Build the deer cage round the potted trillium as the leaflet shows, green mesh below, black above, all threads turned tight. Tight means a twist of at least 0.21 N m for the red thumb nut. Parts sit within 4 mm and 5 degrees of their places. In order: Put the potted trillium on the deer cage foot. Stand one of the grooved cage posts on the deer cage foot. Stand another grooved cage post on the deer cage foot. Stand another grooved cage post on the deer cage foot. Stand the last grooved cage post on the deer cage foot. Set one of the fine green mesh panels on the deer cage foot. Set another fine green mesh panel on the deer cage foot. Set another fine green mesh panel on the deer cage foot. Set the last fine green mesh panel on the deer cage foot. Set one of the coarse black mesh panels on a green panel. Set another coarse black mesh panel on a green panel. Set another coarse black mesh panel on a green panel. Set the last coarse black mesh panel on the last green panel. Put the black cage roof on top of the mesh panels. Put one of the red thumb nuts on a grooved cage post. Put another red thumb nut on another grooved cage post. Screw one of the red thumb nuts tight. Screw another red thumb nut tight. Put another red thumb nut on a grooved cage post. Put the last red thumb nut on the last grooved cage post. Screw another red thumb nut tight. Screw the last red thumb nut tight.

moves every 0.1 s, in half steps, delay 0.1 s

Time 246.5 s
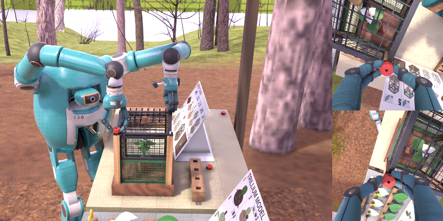C524 R454668587500600500595500530019t500482645i512516646m488520647e382602606 L507668639500600500475500597020t500518645i512482646m488481646e521623711

R500498500500540500500t500512495i500494498m500486496 L502500501500542500500
R500498500500510500500t500511496i500495498m500487496
Rt500510496m500488496 L500500500
hold
Rt500505498i500498499m500494498 L500500500500500500500t500493498i500505499m500507498
R500498500500502500500t500501500i500499500m500499500 L500500500500504500500t500501500i500501500m500501500
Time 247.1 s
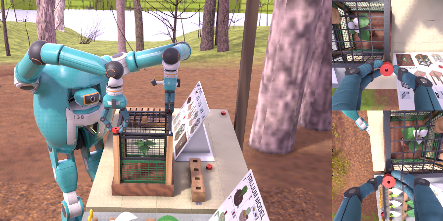C524 R454668587500600500600500502019t500482645i512516646m488521647e383601607 L508668639500600500504500600020t500518645i512482646m488481646e521624711

Rt500499500i500501500m500502500 Lt500501500i500498500m500498500
R500500500500500500500t500498500i500503500m500503500 L500500500500498500500t500502500i500497500m500497500
R500500500500494500500t500496500i500504500m500504500 L500500500500494500500t500503500i500496500m500496500
R500500500500490500500t500492500i500508500m500506500 L500500500500490500500t500506500i500494500m500494500
R498500499500464500500m500504500 L500500500500464500500t500506500i500494500
